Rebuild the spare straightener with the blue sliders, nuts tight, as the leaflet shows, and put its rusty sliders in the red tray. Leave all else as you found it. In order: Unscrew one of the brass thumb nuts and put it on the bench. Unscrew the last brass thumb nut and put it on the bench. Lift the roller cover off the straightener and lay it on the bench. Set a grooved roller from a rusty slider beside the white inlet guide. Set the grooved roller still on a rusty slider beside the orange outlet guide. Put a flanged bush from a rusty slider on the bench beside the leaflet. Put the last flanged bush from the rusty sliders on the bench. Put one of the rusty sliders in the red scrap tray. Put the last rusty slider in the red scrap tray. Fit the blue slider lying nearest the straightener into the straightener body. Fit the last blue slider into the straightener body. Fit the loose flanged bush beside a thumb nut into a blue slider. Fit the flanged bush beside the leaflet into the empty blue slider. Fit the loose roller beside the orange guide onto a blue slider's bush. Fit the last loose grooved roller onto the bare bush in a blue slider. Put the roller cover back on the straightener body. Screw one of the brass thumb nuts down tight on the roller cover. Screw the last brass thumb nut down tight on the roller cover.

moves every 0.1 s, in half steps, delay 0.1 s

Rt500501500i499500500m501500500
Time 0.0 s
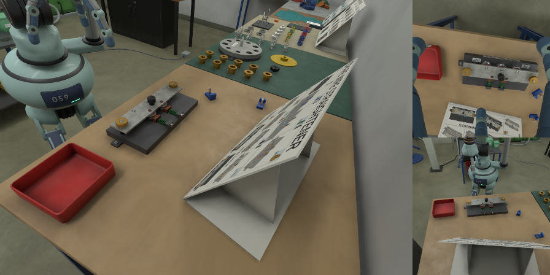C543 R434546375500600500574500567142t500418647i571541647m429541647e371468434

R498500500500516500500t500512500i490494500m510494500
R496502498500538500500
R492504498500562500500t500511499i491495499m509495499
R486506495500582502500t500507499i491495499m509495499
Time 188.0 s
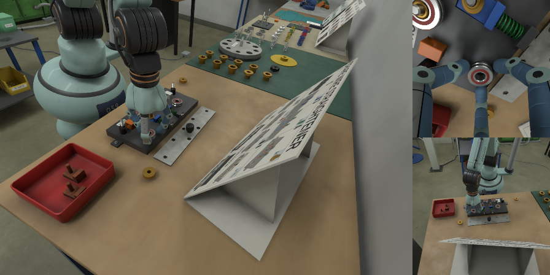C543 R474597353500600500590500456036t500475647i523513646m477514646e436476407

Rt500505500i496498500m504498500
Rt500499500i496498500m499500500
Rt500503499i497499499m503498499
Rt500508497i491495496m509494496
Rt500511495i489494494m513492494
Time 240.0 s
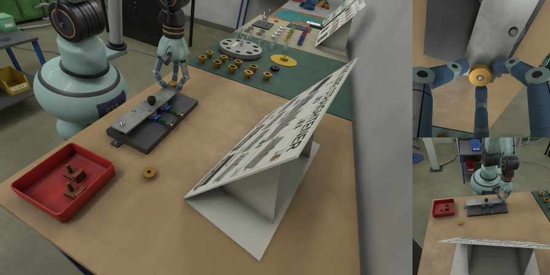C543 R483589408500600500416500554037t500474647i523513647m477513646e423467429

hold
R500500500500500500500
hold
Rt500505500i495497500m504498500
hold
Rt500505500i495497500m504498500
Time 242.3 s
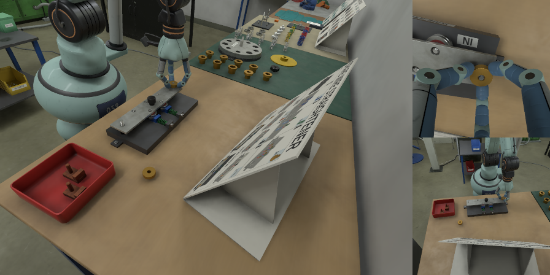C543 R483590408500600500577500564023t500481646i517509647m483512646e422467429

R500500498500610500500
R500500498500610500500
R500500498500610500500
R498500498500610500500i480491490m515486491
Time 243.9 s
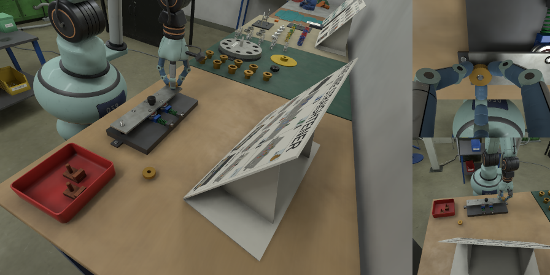C543 R484590408500600500411500454023t500480647i516509647m482510646e423467429

R498500502500602500500
R500500502500562500500
R500500502500522500500
hold
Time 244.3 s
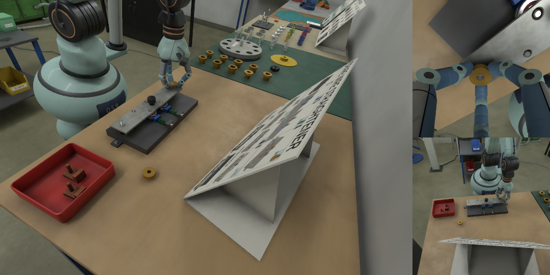C543 R484590408500600500401500511023t500480647i516509647m482510646e423467429

hold
Rt500511496i486493493m512491494
R500500500500498500500t500504499i495498498m504497498
R500500500500496500500t500499500i501501500m499500500
R500500502500490500500t500497500i503502500m497501500
R500500502500456500500t500495500i504503500m496502500
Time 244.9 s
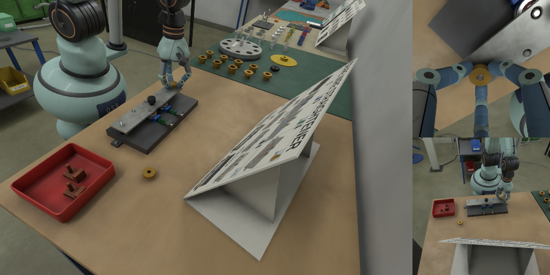C543 R484590408500600500401500511026t500479647i517509647m481511647e423467429

R500500500500418500500t500495500i506504500m495503500
R500500500500400500500m498502500
R500500500500398500500i503502500
R500500500500398500500
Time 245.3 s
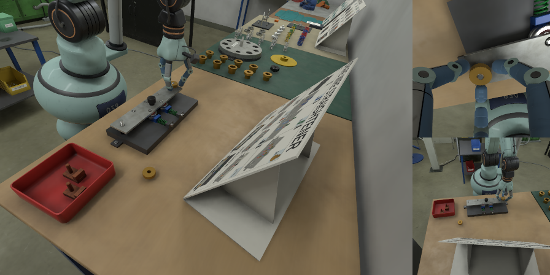C543 R483590408500600500408500460037t500473647i523513647m477513647e423467429

R500500500500398500500t500501500i499500500
R500500500500398500500
R500500500500400500500
R500500500500398502500
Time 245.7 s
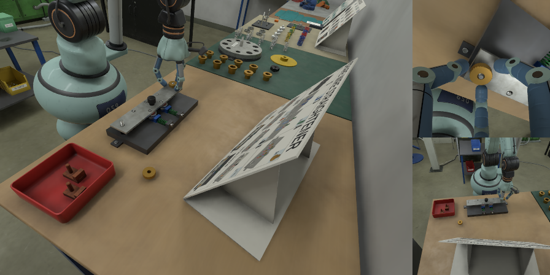C543 R483590408501600500463500407037t500474647i523514647m477514647e423467429

R500500500500398502500
R502500500502398500500
R500500498502398500500
R500500498500400500500
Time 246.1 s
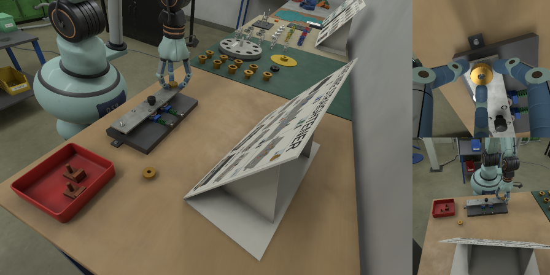C543 R484590408500600500539500408037t500474647i523514647m477514647e423467429

R500500500500398500500
R500500502500400500500
R500500500500398500500
R500500500500398500500
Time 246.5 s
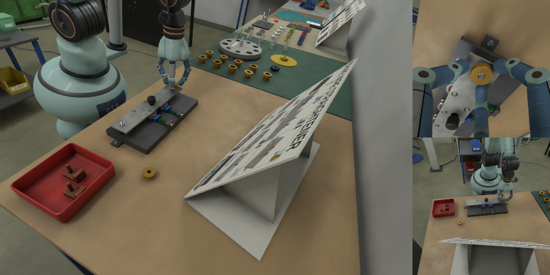C543 R484590408500600500592500461037t500474647i523514647m477514647e423467429

R500500500500406500500
R500500500500442500500
hold
hold
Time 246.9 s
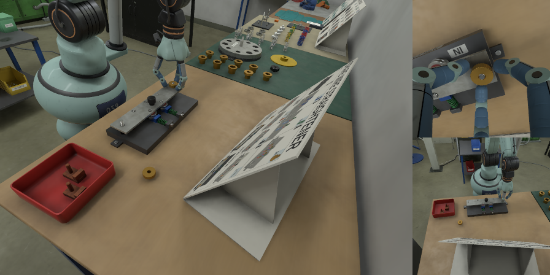C543 R484590408501600500597499524037t500474647i523514647m477514647e423467429

hold
Rt500506500i495497500m504497500
hold
Rt500506500i495497500m504497500
Rt500506500i495497500m505497500
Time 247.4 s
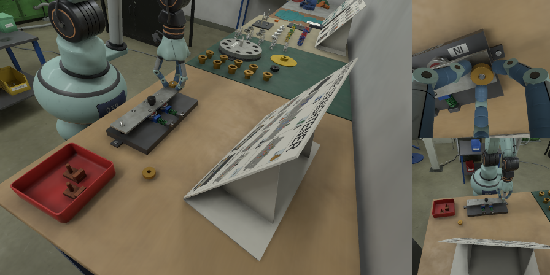C543 R484590408501600500597500524030t500478647i520512647m479512647e423467429

Rt500501499i499499499
Rt500503498i497498498m502499499
Rt500508496i490494495m508495496
Rt500513494i484491492m514492492
R500500500500522502500t500512495i485491493m512493493
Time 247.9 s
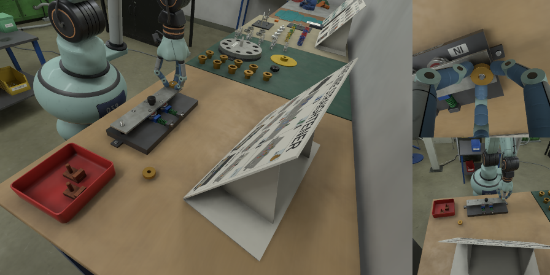C543 R484590408500600500597500524025t500480647i518511647m482510647e423467429

R500500500500564502500i486492493m512493494
R500498500500592500500
R500498500500600500500t500512495i485492493
R500500500500602500500t500513495i483491492m514491493
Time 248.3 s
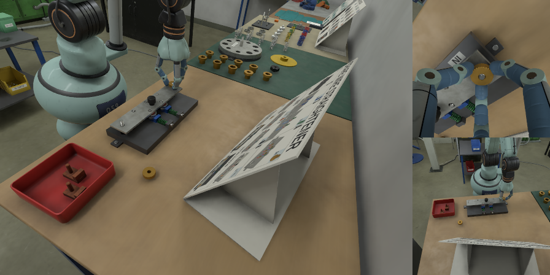C543 R483590408500600500597500475024t500481647i518510647m483510646e423467429

R500500500500604500500t500515493i482490490m516490491
R500498500498604500500i481489490
R500498500498602500500
R500498500500602500500
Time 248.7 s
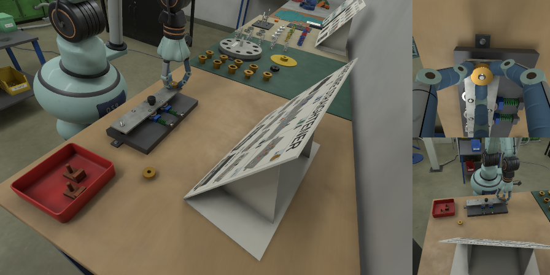C543 R483590408500600500550500413023t500481647i518510647m483510646e423467429

R500498498500602500500
R500498498498602500500
R500498500498602500500
R500498500500602500500
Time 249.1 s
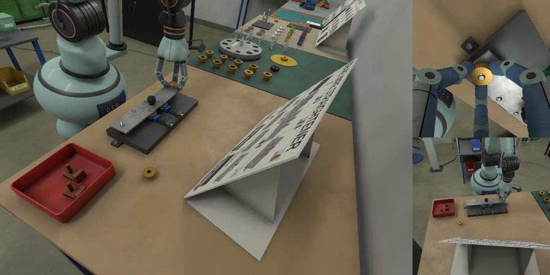C543 R484590409500600500475500403023t500481647i518510647m483510646e423467429

R500498498500602500500
R500498500498602500500
R500498500498602500500
R498498498500602500500i480492490m515488491
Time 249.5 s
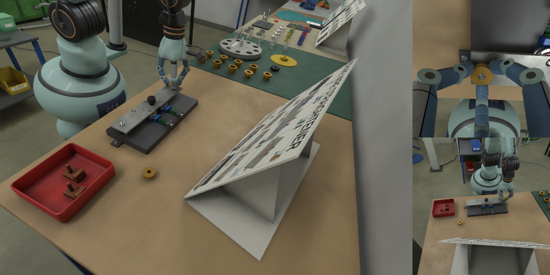C543 R484590409500600500415500448024t500481647i519509647m484511646e423467429

R498498498500604500500
R498498498500582502500i478495489m513486491
R498498500500540502500i477498490m513484491
Ri477501490m512482490
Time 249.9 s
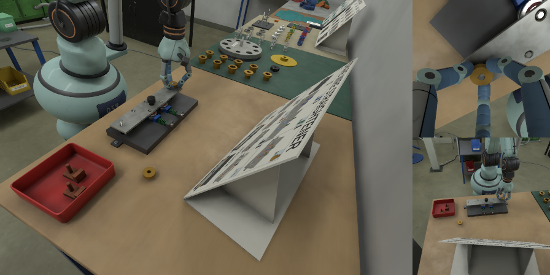C543 R484590408500600500400500510024t500481647i519504646m485514646e423467429

Rm511481490
hold
Rt500508497i489498496m507492496
Rt500501500i501498500m501501500
Rt500498500i503499500m499502500
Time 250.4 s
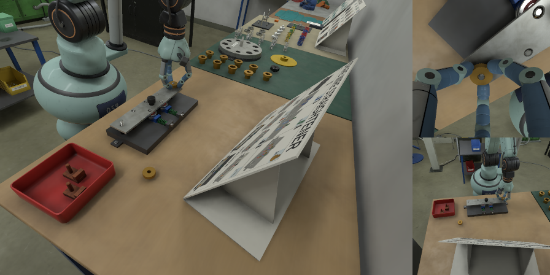C543 R484590408500600500401500511024t500480647i519507647m485513646e423467429

Rt500496500i504501500m497503500
Rt500492499i506506499m491503500
Rt500491499i505508500m492501500
Rt500495499i503506500
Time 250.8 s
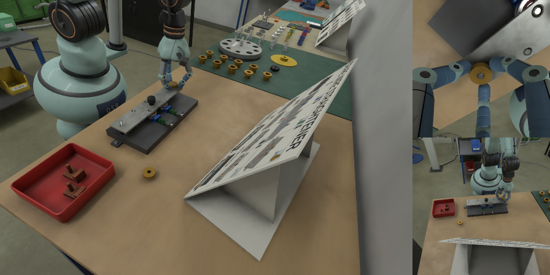C543 R483590409499600500401499511036t500474647i524509646m480516646e423467429

Rt500499500i500504500m497499500
hold
Rm499499500
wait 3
R500498500
R500496500
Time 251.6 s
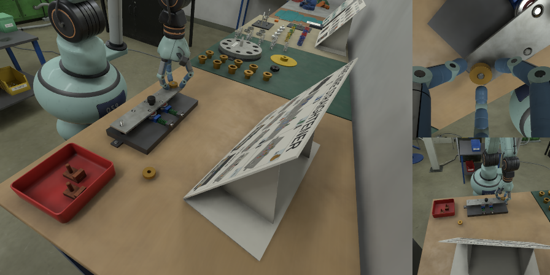C543 R483590409499600500401499511042t500471647i525514646m475515646e423467429

R500492500
R500486500
R500478500
R501474490500488500500
